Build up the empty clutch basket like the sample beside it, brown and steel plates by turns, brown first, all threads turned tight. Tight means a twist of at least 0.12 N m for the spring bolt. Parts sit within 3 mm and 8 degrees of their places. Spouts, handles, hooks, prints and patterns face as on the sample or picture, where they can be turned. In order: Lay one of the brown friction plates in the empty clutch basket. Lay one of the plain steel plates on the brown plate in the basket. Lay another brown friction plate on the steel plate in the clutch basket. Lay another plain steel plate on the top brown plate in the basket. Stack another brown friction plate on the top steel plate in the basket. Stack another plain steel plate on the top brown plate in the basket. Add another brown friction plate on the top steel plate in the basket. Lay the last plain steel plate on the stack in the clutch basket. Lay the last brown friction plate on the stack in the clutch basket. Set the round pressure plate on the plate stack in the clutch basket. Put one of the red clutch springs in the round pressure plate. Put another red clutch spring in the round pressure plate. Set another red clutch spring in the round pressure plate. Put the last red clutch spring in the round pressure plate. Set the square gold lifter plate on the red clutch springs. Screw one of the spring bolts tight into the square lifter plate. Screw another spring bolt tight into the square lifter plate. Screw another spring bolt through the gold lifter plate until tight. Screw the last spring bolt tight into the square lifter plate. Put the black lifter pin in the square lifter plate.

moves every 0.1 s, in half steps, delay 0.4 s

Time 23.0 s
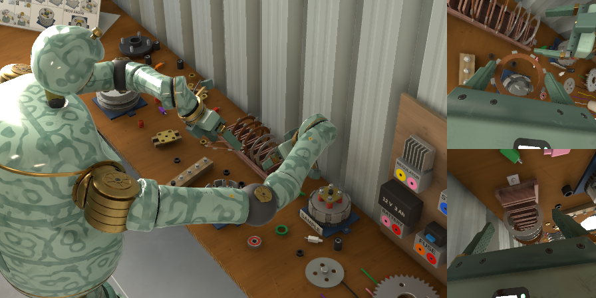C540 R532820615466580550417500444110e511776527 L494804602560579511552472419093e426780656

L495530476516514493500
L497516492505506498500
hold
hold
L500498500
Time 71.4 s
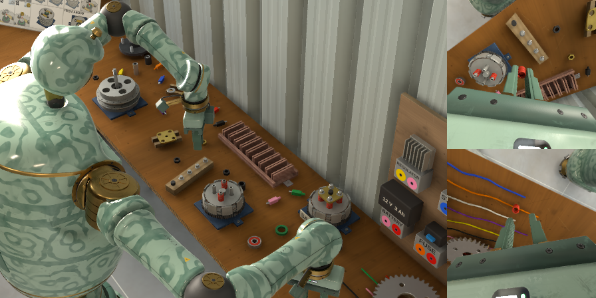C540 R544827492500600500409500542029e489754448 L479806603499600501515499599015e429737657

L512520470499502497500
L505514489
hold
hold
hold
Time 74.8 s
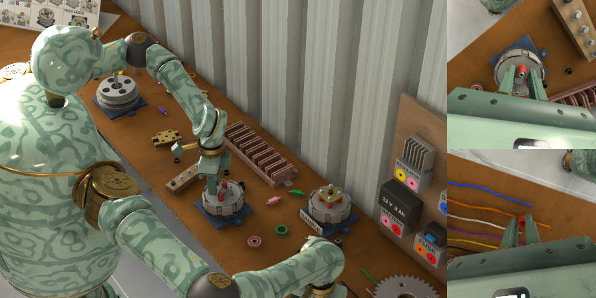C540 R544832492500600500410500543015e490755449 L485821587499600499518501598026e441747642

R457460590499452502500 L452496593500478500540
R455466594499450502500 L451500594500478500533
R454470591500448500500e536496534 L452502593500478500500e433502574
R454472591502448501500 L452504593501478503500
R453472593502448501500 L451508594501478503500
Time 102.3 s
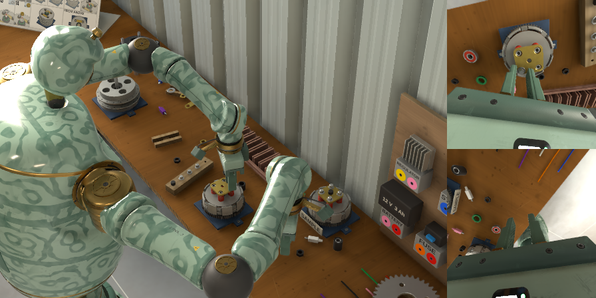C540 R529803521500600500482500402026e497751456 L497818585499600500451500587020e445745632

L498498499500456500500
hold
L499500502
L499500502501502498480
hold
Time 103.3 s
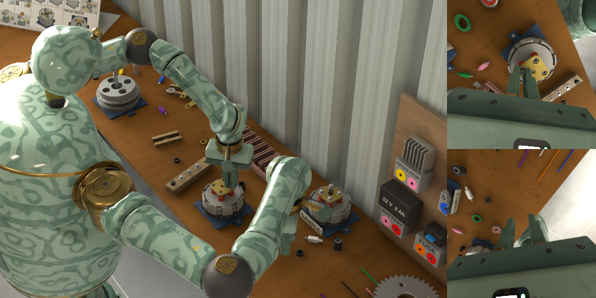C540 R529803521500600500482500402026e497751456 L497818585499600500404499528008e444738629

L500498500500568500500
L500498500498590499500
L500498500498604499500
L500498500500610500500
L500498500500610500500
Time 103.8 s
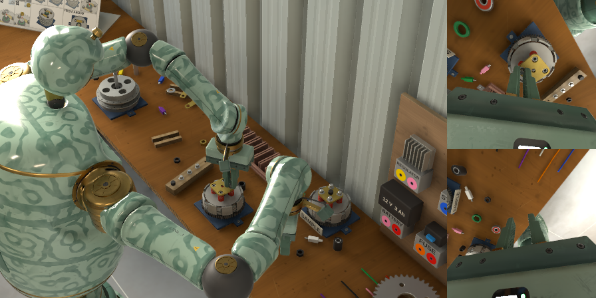C540 R529803521500600500482500402026e497751456 L497818585499600500414499550008e445741630

L500498500500608500500
L500498500500610500500
L500498500500610500500
L500498500500610500500
L500498500500610500500
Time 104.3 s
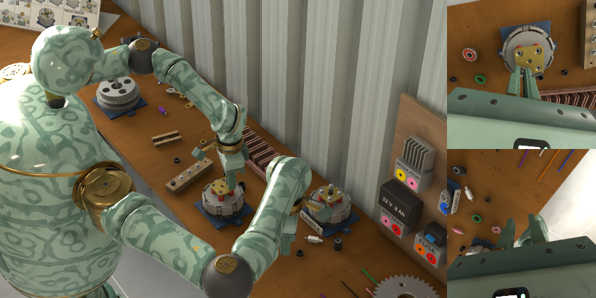C540 R529803521500600500482500402026e497751456 L497818585499600500506500600008e444750633

L499498502500610500500
L499498502500610500500
L499498502500610500500
L499498502500610500500
L499498502500610500500
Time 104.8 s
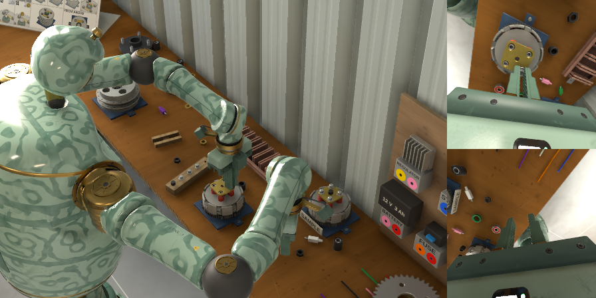C540 R529803521500600500481500402026e497751456 L497818585499600500589501545008e444758634

L499498502500610500500
L499498502500610500500
L499498502500610500500
L499498502500610500500
L499498502500610500500
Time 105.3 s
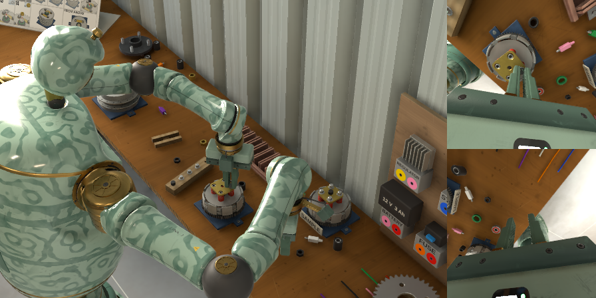C540 R529803521500600500482500402026e497751455 L497818585499600499584501446008e443766634

L499498502500610500500
L499498502500610500500
L499500502500608500500
L499500502501598498500
L499500502500584500500
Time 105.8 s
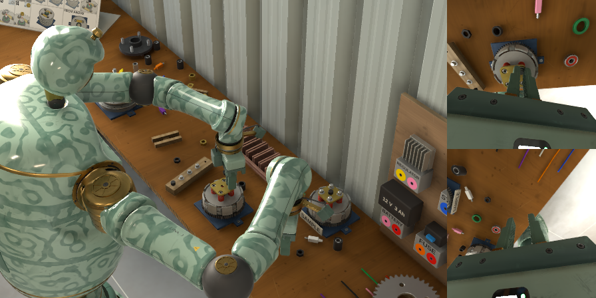C540 R529803521500600500482500402026e497751456 L497818585499600499507500400008e442772631

L499500502500556500500
L499500502500530500512
L499500502500512500500
L498500499500504500500
hold
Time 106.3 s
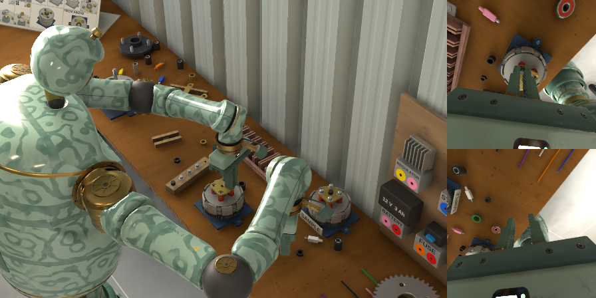C540 R529803521500600500482500402026e497751456 L497818585499600500432499427008e442777629

L499498497500494500500
L498498499500458500500
L498498499500422500500
L498498499501400498500
L498498499500392500500
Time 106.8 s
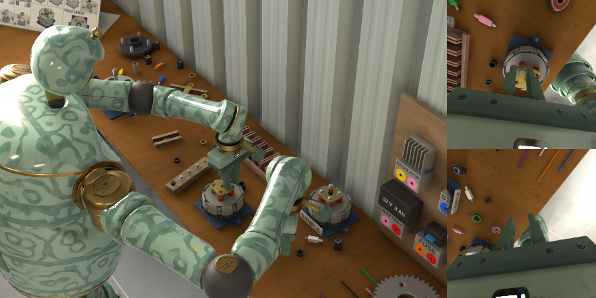C540 R529803521500600500482500402026e497751456 L497818585499600500432499427020e442777629

L500498500500390500500
L500498500500390500500
L498500499500390500500
L498500499500390500500e500482506
L500498500500388500500
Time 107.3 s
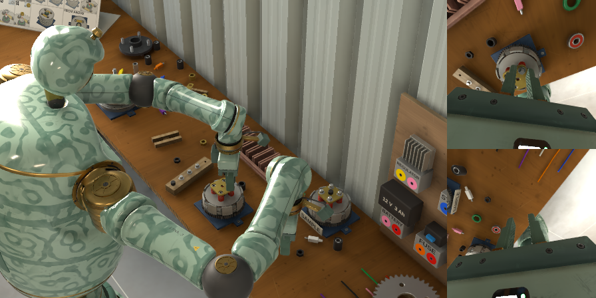C540 R529803521500600500482500402026e497751456 L497818585499600500521500402020e443771632

L500498500500388500500
L498498499500390500500
L498498499500390500500
L498498499500390500500
L499498502500390500500
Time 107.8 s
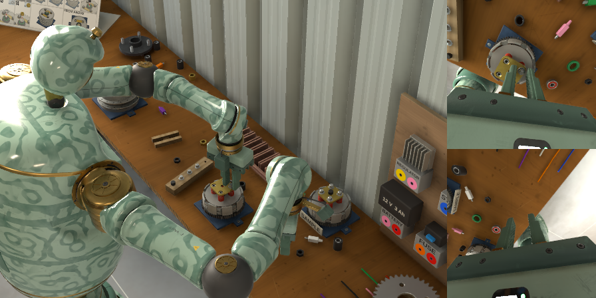C540 R529803521500600500482500402026e497750456 L497818585499600500595501469020e443765633

L500498500500390500500
L500498500500388500500
L498498499500388500500
L498498499500390500500
L498500499500390500500
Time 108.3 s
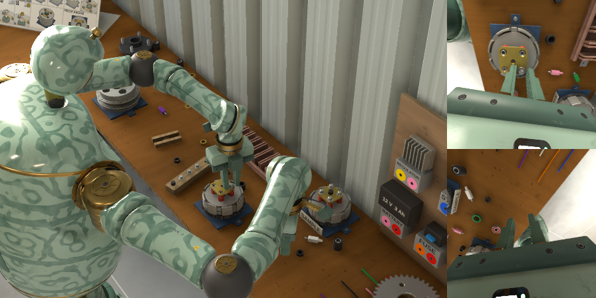C540 R529803521500600500482500402026e497750456 L497818585499600500575501566020e444757634

L500500500500390500500
L498498499500390500500
L498498499500390500500
L498498499500390500500
L500498500500392500500
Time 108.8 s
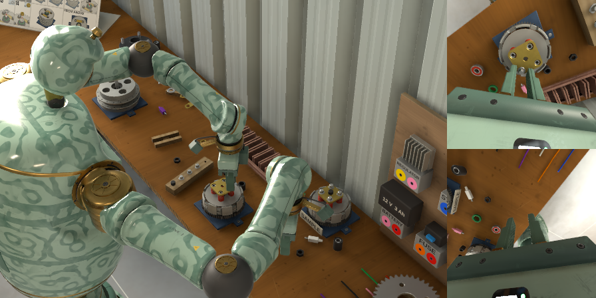C540 R529803521500600500482500402026e497750456 L497818585499600500490500600020e444749633

L500498500501404498500
L498498499501424498500
L498498499498456499500
hold
L499500502
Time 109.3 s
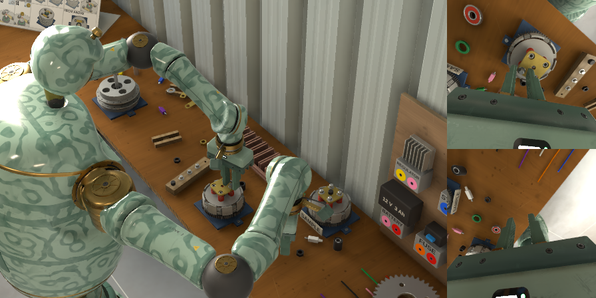C540 R529803521500600500482500402026e497750456 L497818585499600500411499546020e445740630

L500500500500500500480
hold
hold
hold
hold
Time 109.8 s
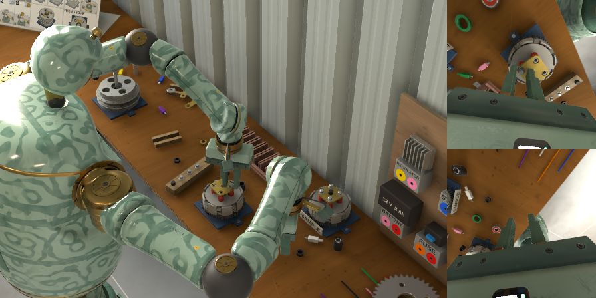C540 R529803521500600500482500402026e497750456 L497818585499600499404499527009e444739629

hold
L500500500500534500500
L500500500500568500500
L500500500500590500500
L500500500500604500500
L500500500500610500500
L500500500500610500500
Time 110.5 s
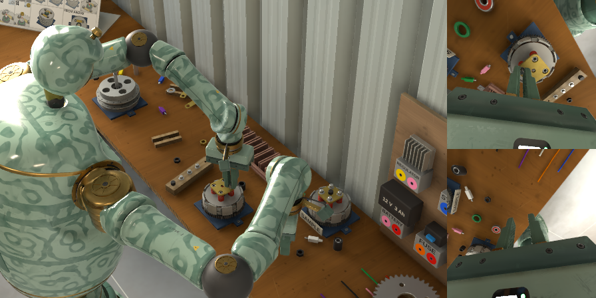C540 R529803521500600500482500402026e497750456 L497818585499600499418500557008e444741631

L500500500500610500500
L500500500500610500500
L500500500500610500500
L500500500500610500500
L500500500500610500500
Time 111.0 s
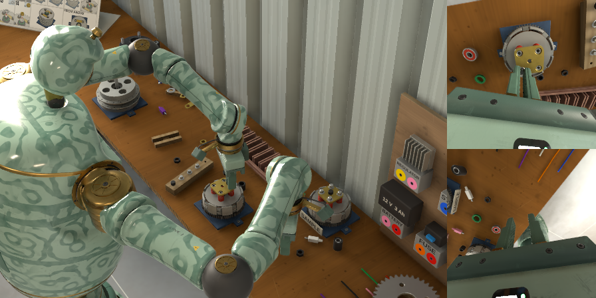C540 R529803521500600500482500402026e496750455 L497818585499600500496500600008e444750633

L500500500500610500500
L499500502500610500500
L499500502500610500500
L499500502500610500500
L500500500500610500500
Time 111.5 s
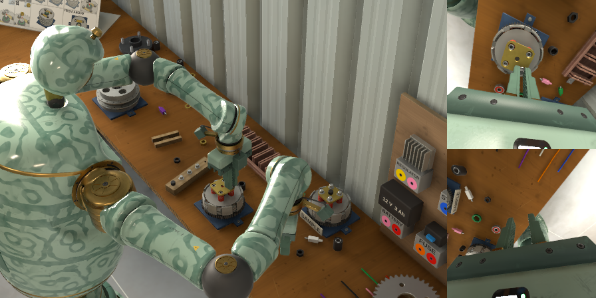C540 R529803521500600500482500402026e497750456 L497818585499600500584501554008e444759634

L500500500500610500500
L499500502500610500500
L499500502500610500500
L499500502500610500500
L499500502500610500500
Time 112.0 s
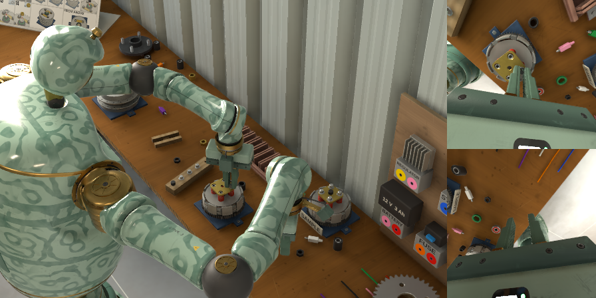C540 R529803521500600500482500402026e497750456 L497818585499600500584500446008e443766633

L499500502500610500500
L499500502500610500500
L499500502500608500500
L499500502500598500500
L499500502500584500500
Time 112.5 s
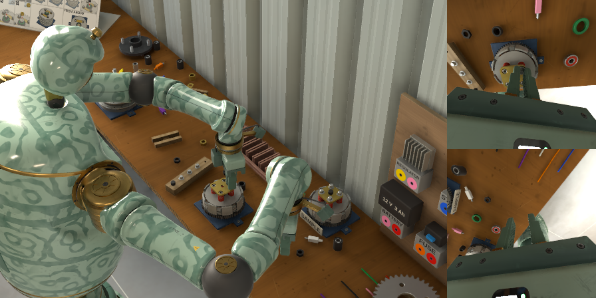C540 R529803521500600500482500402026e497750456 L497818585499600500507500400008e442772631

L499500502500556500500
L499500502500530500512
L499500502500512500500
hold
hold
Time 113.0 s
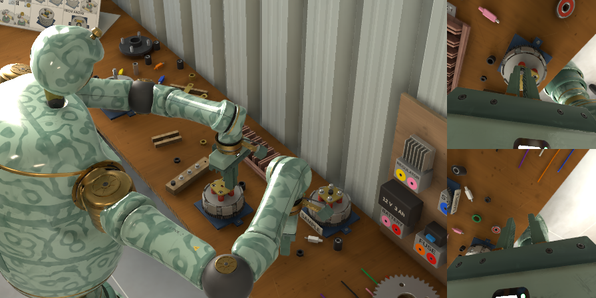C540 R529803521500600500482500402026e497750456 L497818585499600500430499429009e441777629

L499500497500494500500
L498500499500460500500
L498498499500422500500
L498498499500400500500
L498498499500392500500
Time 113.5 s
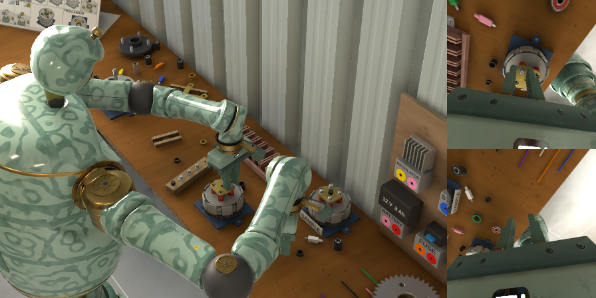C540 R529803521500600500482500402026e497750456 L497819585499600500432499427020e441777629

L500498500500390500500
L500498500500390500500
L498498499500388500500
L498498499500388500500e501482507
L500498500500390500500
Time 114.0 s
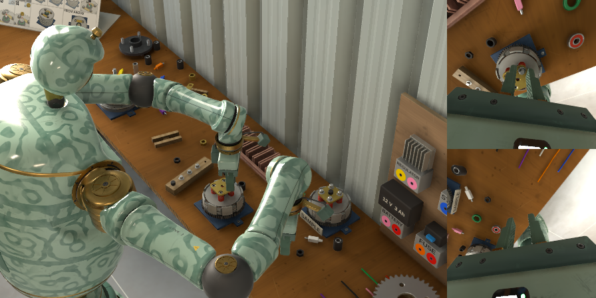C540 R529803521500600500482500402026e497750456 L497818585499600500510500401020e442771632

L500500500500390500500
L500498500500390500500
L498498499500390500500
L498498499500390500500
L497498501500390500500
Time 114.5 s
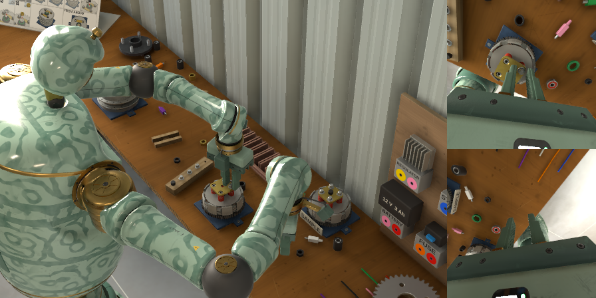C540 R529803521500600500482500402026e497750456 L497818585499600499591501459020e443765634

L499498502500388500500
L500500500500388500500
L499500497500390500500
L498498499500390500500
L500498500500390500500
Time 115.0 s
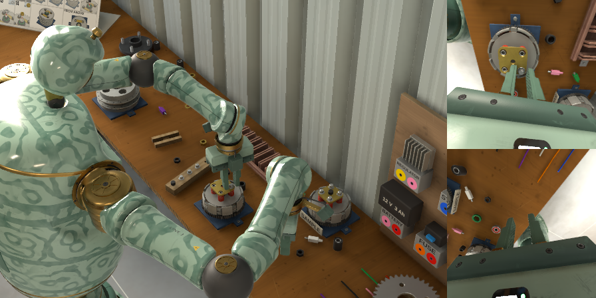C540 R529803521500600500482500402026e497750456 L497818585499600500581501558020e444757635

L500498500498390499500
L498498499498390499500
L498498499500390500500
L498498499500390500500
L500498500500392500500
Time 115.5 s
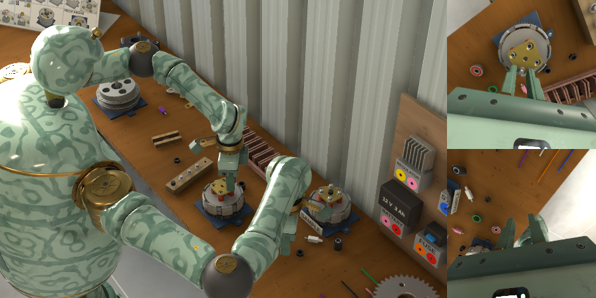C540 R529803521500600500482500402026e497750456 L497818585499600500491500600020e444749633

L500498500500404500500
L498498499500424500500
L498498499498456499500
hold
L500500500500498500500
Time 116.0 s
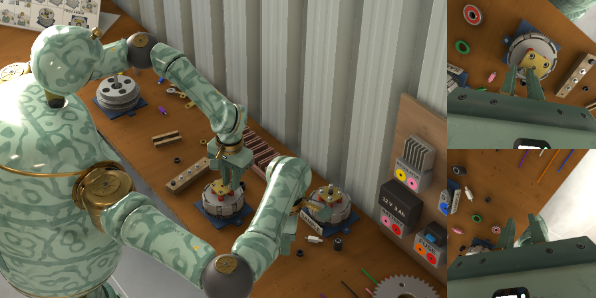C540 R529803521500600500482500402026e497750456 L497818585499600500408499540020e445741630

L498500499500500500480
hold
hold
hold
hold
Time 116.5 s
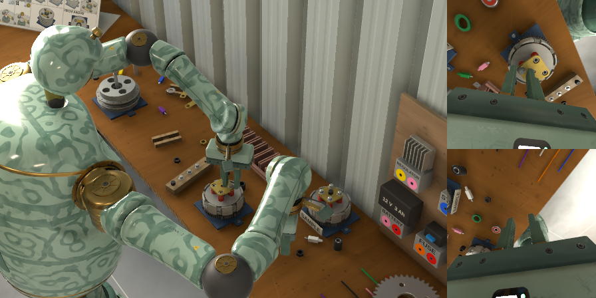C540 R529803521500600500482500402026e497750456 L497818585499600499404499528020e444739630

hold
L500498500500530500500
L500498500500562500500
L500498500500584500500
L500498500500596500500
L500498500500600500500
L500498500501600498500
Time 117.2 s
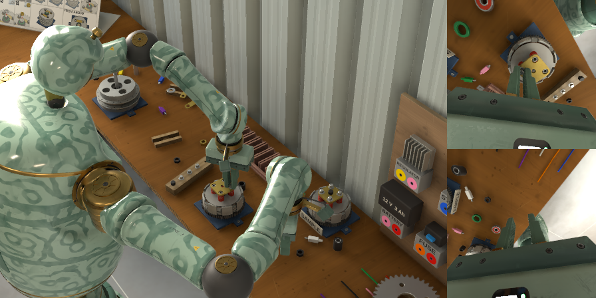C540 R529803521500600500482500402026e497751456 L497818585499600499417500555008e444742631

L500498500501600498500
L500498500500602500500
L500498500500602500500
L500498500500602500500
L500498500500600500500
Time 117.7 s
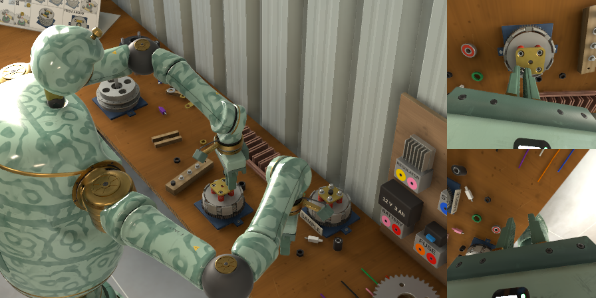C540 R529803521500600500482500402026e497750456 L497818585499600500496500600008e444750633

L500498500500600500500
L500498500500602500500
L500498500500602500500
L500498500500600500500
L500498500500600500500
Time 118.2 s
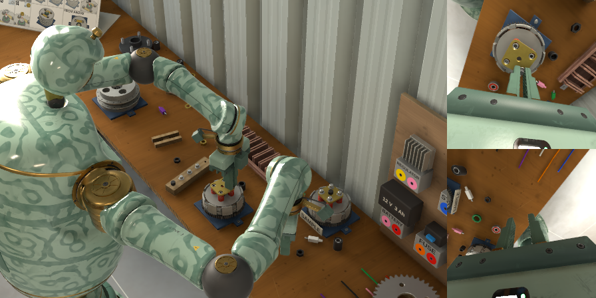C540 R529803521500600500482500402026e497750456 L497818585499600500573501568008e444758634

L500498500500602500500
L500498500500602500500
L500498500500602500500
L499498502500602500500
L499498502500600500500
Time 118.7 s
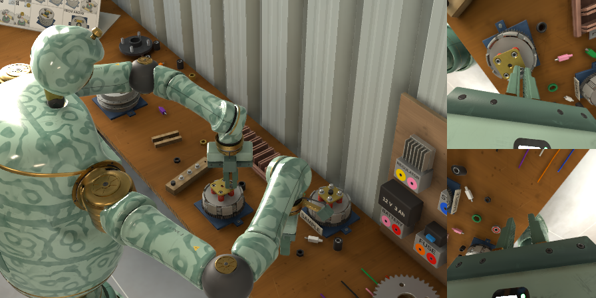C540 R529803521500600500482500402026e497750456 L497818585499600500598501479008e443765634

L499500502500598500500
L499500502500590500500
L499500502500578500500
L499498502500554500500
L499498502500528500512
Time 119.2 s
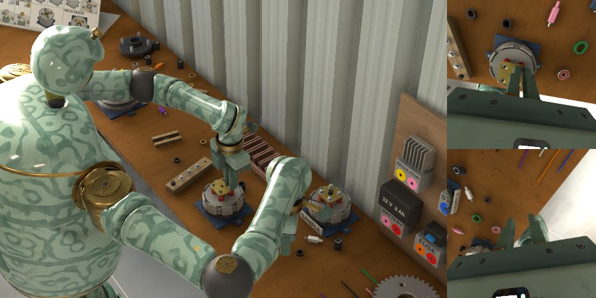C540 R529803521500600500482500402026e496750455 L497819585499600500532500405008e443771632

L499498502500510500500
L498500499
hold
L499500497500494500500
L498498499500460500500
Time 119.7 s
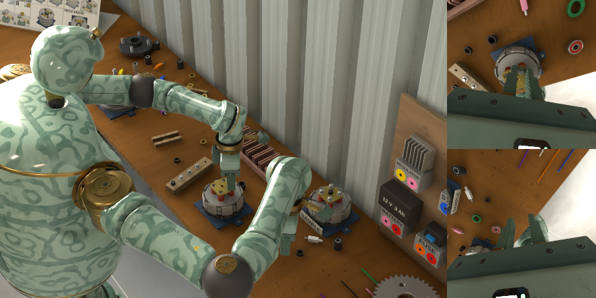C540 R529803521500600500482500402026e497750456 L497818585499600500499500400020e442773631

L498498499500422500500
L498498499500400500500
L498500499500392500500
L500498500500390500500
L499498502500390500500
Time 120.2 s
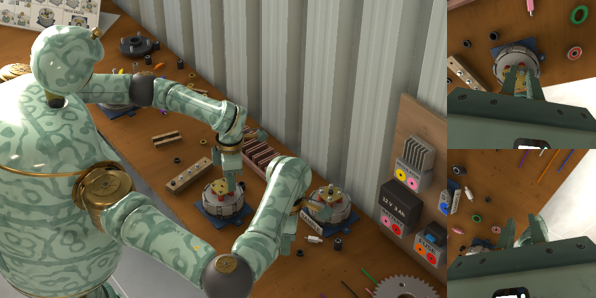C540 R529803521500600500482500402026e497750456 L497819585499600500537500407020e442771632

L497498501500390500500
L498498499500390500500
L500498500500390500500
L500498500500390500500
L498498499500390500500
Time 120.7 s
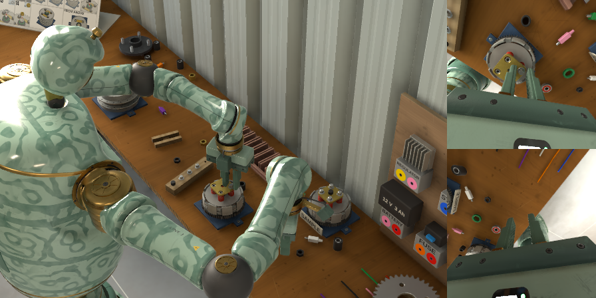C540 R529803521500600500482500402026e497751456 L497818585499600499599501485020e443764634

L498500499500390500500
L500498500500390500500
L500498500500392500500
L498498499500404500500
L498498499500424500500
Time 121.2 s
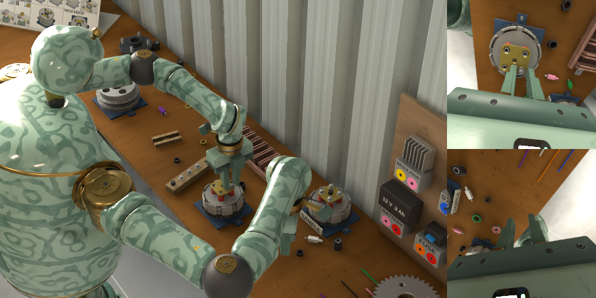C540 R529803521500600500482500402026e497750456 L497819585499600500571501570020e444756634

L500498500500456500500
hold
hold
L498500499498500499480
hold
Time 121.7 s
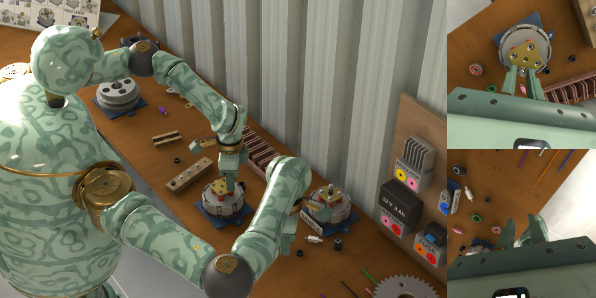C540 R529803521500600500482500402026e497750456 L497818585499600500501500600020e444750633

hold
hold
hold
hold
L500498500500528500500
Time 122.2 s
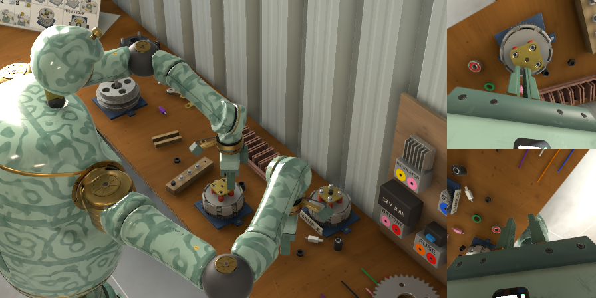C540 R529803521500600500482500402026e497750456 L497819585499600499501501600008e444750634

L500498500500554500500
L500498500500562500500
L499498502501564498500
L499498502501566498500
L499498502500564500500
L499498502500560500500
L499498502500556500500
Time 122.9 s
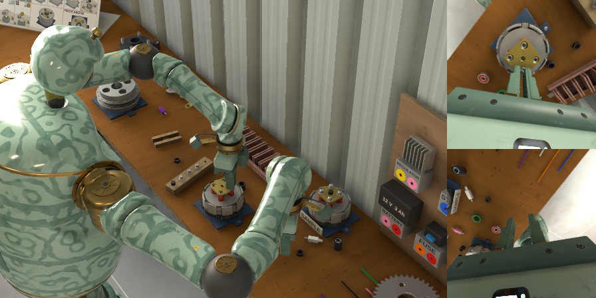C540 R529803521500600500482500402026e497751456 L497819585499600499544501590008e444754634

L499498502500554500500
L499498502501552498500
L499498502501554498500
L499498502500558500500
L499498502500560500500
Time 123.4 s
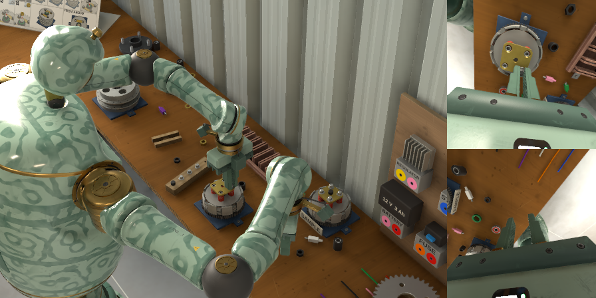C540 R529803521500600500482500402026e496750455 L497819585499600499585501553008e444758634

L499498502501560498500
L499498502501560498500
L499498502501558498500
L499498502502558501500
L499498502502560501500
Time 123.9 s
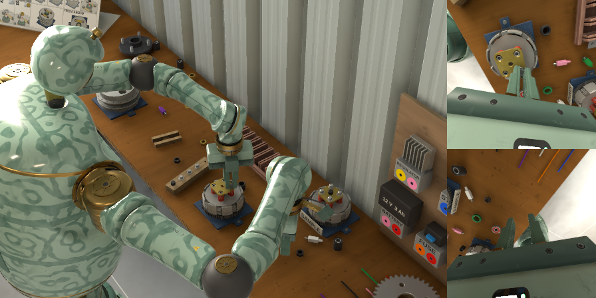C540 R529803521500600500482500402026e497750456 L497819585499600499600501501008e443762634

L499498502501560498500
L499498502501560498500
L499498502500560500500
L499498502500560500500
L499498502500560500500
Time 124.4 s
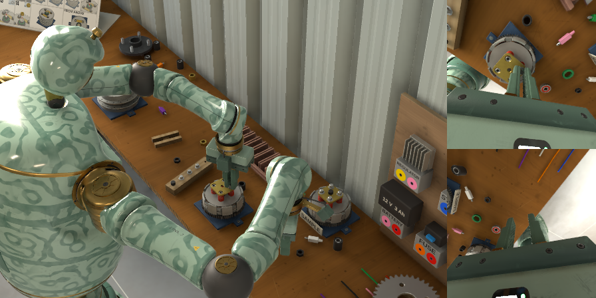C540 R529803521500600500482500402026e497750456 L497819585499600499585500447008e443766634

L499498502501558498500
L499498502501544498500
L498498499500488500500
hold
hold
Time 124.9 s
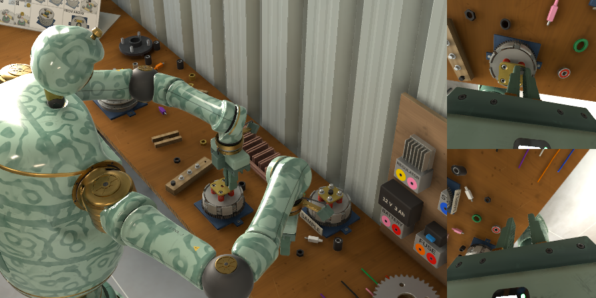C540 R529803521500600500482500402026e497750456 L497819585499600499545500411008e443770633

hold
hold
L499498502500510500500
L499498502500520500500
L497498501500516500500
L498498499500508500500
